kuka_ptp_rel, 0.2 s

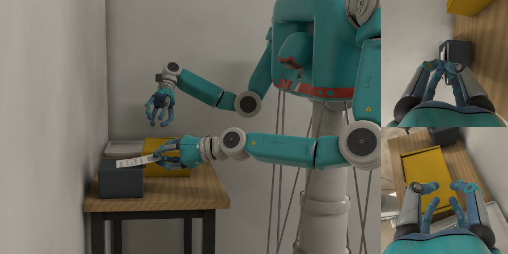R joints 22 1 21 97 44 -103 69, 488 -217 139, 30 69 -66, 47 -71 -53, 32, tips 0 -23 123, 22 0 123, 0 22 123, -23 0 123. L joints 10 20 -37 95 -9 -15 83, 509 93 92, 83 -50 -23, -53 -60 -60, 0, tips 0 6 124, 7 0 123, 0 -8 122, -6 0 123. Torso joints 502. Base. Camera 605 1237 368, -15 -97 -17, -99 15 1

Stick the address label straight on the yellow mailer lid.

R: PTP_REL {A1 -0.06, A2 -0.03, A3 -0.01, A4 0.16, A5 0.00, A6 -0.05, A7 0.04}
R: GRIP(31.9)
L: PTP_REL {A1 -1.41, A2 1.78, A3 -0.29, A4 6.59, A5 0.94, A6 -4.40, A7 -0.46}
L: SET_thumb({thumb_x 0.0, thumb_y 3.4, thumb_z 2.4})
L: SET_index({index_x 5.6, index_y 0.0, index_z 4.5})
L: SET_middle({middle_x 0.0, middle_y -5.7, middle_z 3.7})
L: SET_ring({ring_x -5.4, ring_y 0.0, ring_z 3.6})
